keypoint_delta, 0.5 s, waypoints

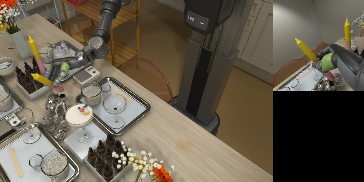R -309 601 609, -33 49 -81, -94 -12 31, 15, tips 20 37 113, 26 69 114, 7 67 117, -11 65 113, -28 75 99. Camera 1587, 0 73 69, 100 0 0

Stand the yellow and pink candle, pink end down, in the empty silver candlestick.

R500512499486498506514502496t503524489i498487497m500496499r500494498l500500500
